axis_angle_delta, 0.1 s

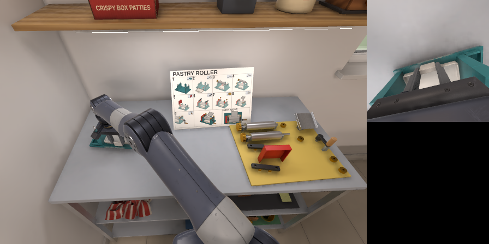R 556 436 46, 0 0 -100, 11 99 0, 39. Base. Head -3 46. Camera 22 151 718, 69 -3 -72, -5 -100 0

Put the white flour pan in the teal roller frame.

position: 0.1 0.1 -0.1; rotation: -0.61 0.78 -0.11 0.1; gripper: 5.6
base: 0.0 0.0 0.0
